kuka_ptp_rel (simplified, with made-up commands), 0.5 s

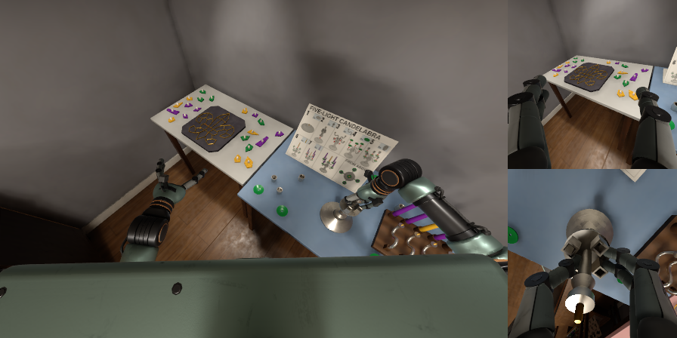R joints -16 56 117 52 -89 116, 352 -408 932, 1 0 -100, -7 -100 0, 28, tips 0 -23 144, 12 23 146, -12 22 146. L joints -36 13 136 0 -24 91, 451 243 1062, 97 -8 -25, -12 -98 -17, 126, tips 0 75 145, 12 -74 147, -12 -74 147. Torso joints 819. Base. Camera 120 -3 1567, 54 -1 -84, -2 -100 0

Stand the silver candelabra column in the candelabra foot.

R: PTP_REL {A1 -1.02, A2 0.44, A3 1.00, A4 0.08, A5 0.40, A6 41.56}
R: GRIP(12.9)
L: PTP_REL {A1 0.04, A2 -0.02, A3 -0.03, A4 0.04, A5 -0.01, A6 -0.05}
